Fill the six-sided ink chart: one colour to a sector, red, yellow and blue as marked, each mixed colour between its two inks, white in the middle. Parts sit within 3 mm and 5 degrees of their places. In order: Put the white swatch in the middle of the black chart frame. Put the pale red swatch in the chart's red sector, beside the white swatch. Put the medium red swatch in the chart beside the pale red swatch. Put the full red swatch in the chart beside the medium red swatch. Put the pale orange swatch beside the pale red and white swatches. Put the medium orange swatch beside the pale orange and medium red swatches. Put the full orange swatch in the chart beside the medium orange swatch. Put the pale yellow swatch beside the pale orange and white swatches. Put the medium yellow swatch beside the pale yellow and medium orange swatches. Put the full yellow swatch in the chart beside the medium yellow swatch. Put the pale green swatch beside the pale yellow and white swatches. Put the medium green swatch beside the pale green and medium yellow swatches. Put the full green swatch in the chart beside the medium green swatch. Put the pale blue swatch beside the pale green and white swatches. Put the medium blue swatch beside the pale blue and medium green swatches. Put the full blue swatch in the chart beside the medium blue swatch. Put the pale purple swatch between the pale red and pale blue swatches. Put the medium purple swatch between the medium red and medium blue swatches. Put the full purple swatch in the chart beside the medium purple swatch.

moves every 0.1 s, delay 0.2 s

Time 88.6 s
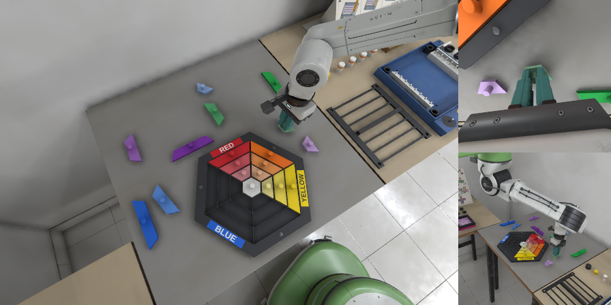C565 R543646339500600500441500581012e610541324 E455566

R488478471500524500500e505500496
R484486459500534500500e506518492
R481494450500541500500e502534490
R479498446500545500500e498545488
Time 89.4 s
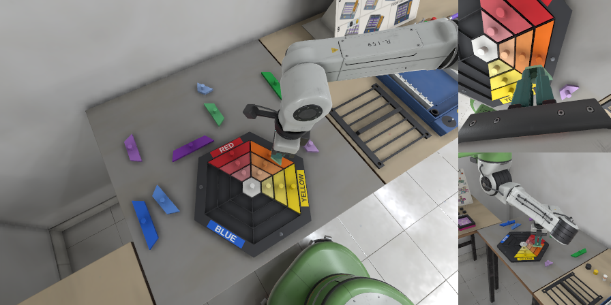C565 R531635308500600500528500596012e612554318 E455566

R481508452500540500500e480555472
R485512464500531500500e482539479
R491513478499520500500e488521489
R497512489499509500500
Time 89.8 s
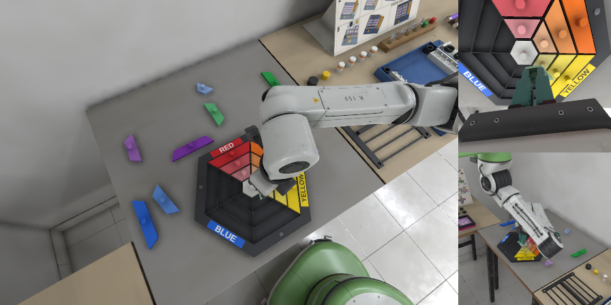C565 R523637286500600500579500561012e604579308 E455566

R500507496500503500500
R500502499
hold
hold
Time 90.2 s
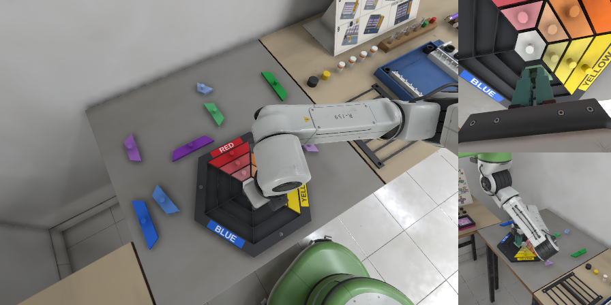C565 R521641282500600500587500550012e601584305 E455566

R500506501
R500512501
R500512500
R500509499
R500506500
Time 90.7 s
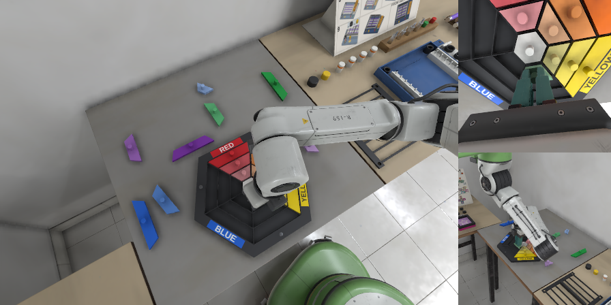C565 R521644282500600500587500550012e601585305 E455566

R500504500500500500513
hold
hold
hold
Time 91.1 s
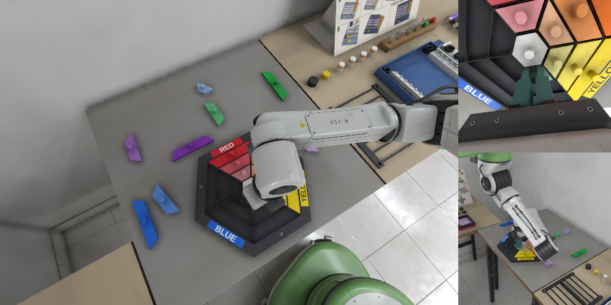C565 R521647282500600500587500550012e601585305 E455566

hold
hold
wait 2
R500493500
R500486501500501500500
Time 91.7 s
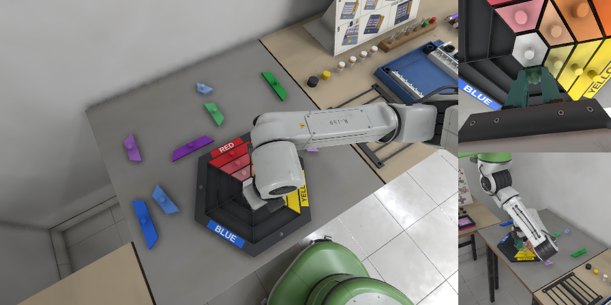C565 R521647282500600500587500550025e601585304 E455566

R497482507500504500500
R493482515500509500513e496499504
R487485528500518500500e492502504
R482491541500527500500e487500510
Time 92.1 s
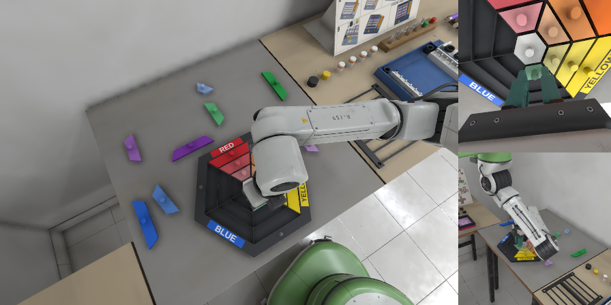C565 R520642283500600500588500548025e601584305 E455566

R477496551500533500500e482499515
R475498556500535500500e479497517
R474499558500537500500e476503511
R474500558500537500500e474505509
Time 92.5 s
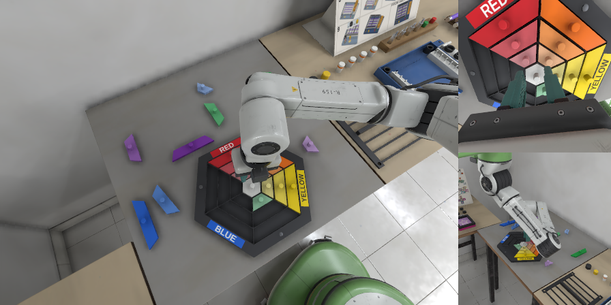C565 R513638299500600500599500514037e595584309 E455566

R474501558501537500500e473498516
R474501558501537500500e471495518
R474501559501537500500
R475502556501535500500
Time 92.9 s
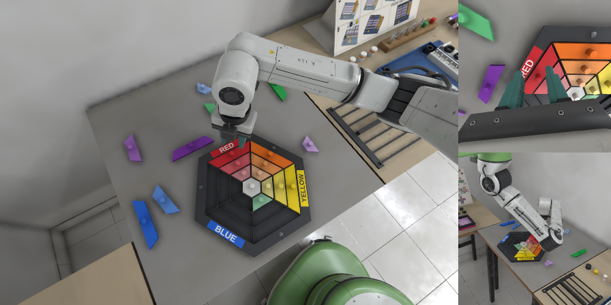C565 R502638323501600499592499462038e584585315 E455566

R479505547501530500500
R484508536501523501500
R491509522502514501500
R496508510502506500500
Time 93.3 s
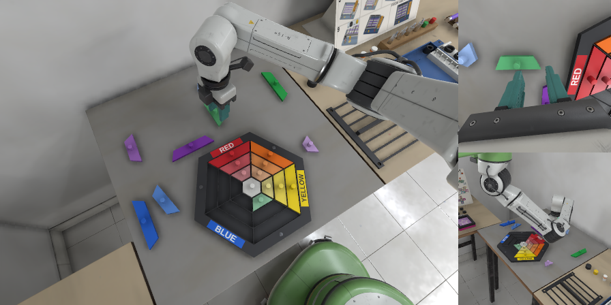C565 R492639346501600499562498422038e570583321 E455566

R499504503
R500501501
hold
R500500500500500500500
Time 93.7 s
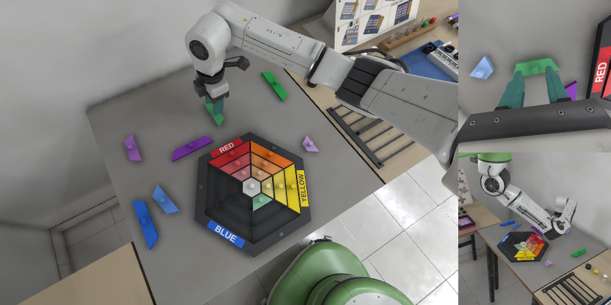C565 R489642352500600500552500414038e567583322 E455566

hold
R500501500
R500508499
R500515499500499500462
R500517499
R500513500
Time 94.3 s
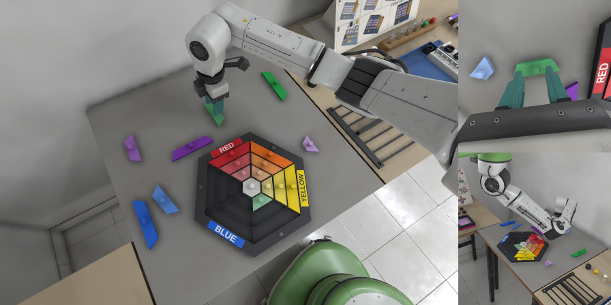C565 R489643352500600500552500414038e566584321 E455566

R500507500
hold
hold
hold
